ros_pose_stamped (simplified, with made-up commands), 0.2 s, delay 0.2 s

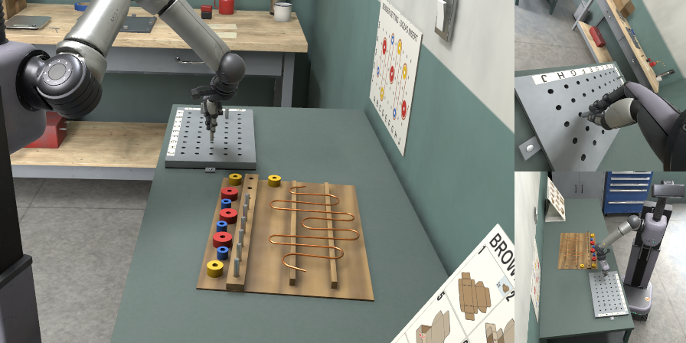R 460 -291 87, 0 0 -100, 75 66 0, 2, tips 12 29 105, 20 43 106, 5 46 105, -8 35 50. Base. Camera -938 -889 689, 86 29 -43, 34 -94 4
pose: {position: {x: 0.4595, y: -0.2911, z: 0.0873}, orientation: {x: 0.412, y: 0.911, z: -0.001, w: 0.001}}
gripper: {position: 0.0024}
thumb: {thumb_x: 0.0121, thumb_y: 0.0292, thumb_z: 0.1047}
index: {index_x: 0.0197, index_y: 0.0425, index_z: 0.1056}
middle: {middle_x: 0.0053, middle_y: 0.0459, middle_z: 0.1053}
ring: {ring_x: -0.0083, ring_y: 0.0348, ring_z: 0.0505}
base: {forward: 0.0000, left: 0.0000, turn_left: 0.000}

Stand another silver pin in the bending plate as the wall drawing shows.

pose: {position: {x: 0.5500, y: -0.2108, z: 0.0873}, orientation: {x: 0.382, y: 0.924, z: 0.002, w: 0.002}}
gripper: {position: 0.0000}
thumb: {thumb_x: 0.0134, thumb_y: 0.0347, thumb_z: 0.1038}
index: {index_x: 0.0197, index_y: 0.0431, index_z: 0.1055}
middle: {middle_x: 0.0052, middle_y: 0.0440, middle_z: 0.1044}
ring: {ring_x: -0.0083, ring_y: 0.0348, ring_z: 0.0504}
